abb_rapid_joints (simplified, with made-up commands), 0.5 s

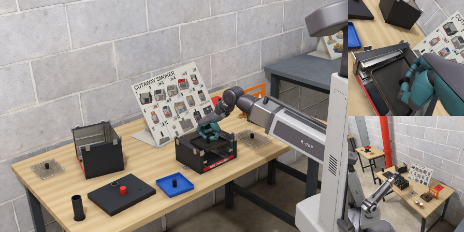R joints -37 106 60 7 -72 -11, 522 399 93, -3 -3 -100, 67 74 -4, 0, tips 18 34 104, 19 60 105, 7 32 70, -8 29 64, -17 31 57. Torso joints 448. Base. Camera -1049 889 959, 89 -20 -41, -24 -97 -6
MoveAbsJ [-36.9,106.2,59.9,6.6,-72.0,-11.0], v10, fine, tool0;
g_MoveTo 0.0;
Set_thumb [17.7,34.3,104.3];
Set_index [19.1,59.7,104.6];
Set_middle [6.9,32.5,69.5];
Set_ring [-8.0,28.7,64.4];
Set_little [-17.1,30.9,56.6];
Set_torso [447.9];
Set_base [0.0,0.0,0.0];

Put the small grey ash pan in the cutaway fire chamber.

MoveAbsJ [-36.8,103.7,53.1,6.8,-69.5,-11.4], v60, fine, tool0;
g_MoveTo 0.3;
Set_thumb [17.7,39.2,100.6];
Set_index [20.6,50.7,99.6];
Set_middle [6.9,32.6,69.4];
Set_ring [-8.2,28.9,62.9];
Set_little [-16.1,30.8,58.0];
Set_base [0.0,-0.1,0.0];
